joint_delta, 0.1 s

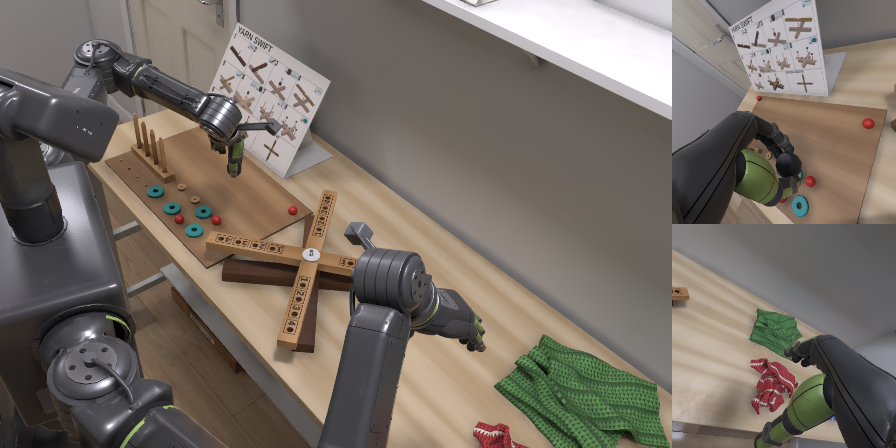R joints 88 66 -51 112 -103 98 -140, 459 -315 366, 0 0 -100, 100 0 0, 96, tips 15 -12 123, 21 106 124, 4 106 125, -13 107 122, -28 104 102. L joints 105 66 -103 125 63 -108 120, 413 354 212, 0 1 -100, -40 -92 -1, 26, tips 15 -26 124, 24 -66 126, 6 -67 125, -10 -42 56, -22 -42 51. Torso joints 428. Base. Camera 74 -659 1023, 39 63 -67, 89 -45 9

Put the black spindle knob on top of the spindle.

R499501500501500499500500 L487404498462522510543485t502480494i498512497m500510497r499500501l501501501 B500500500
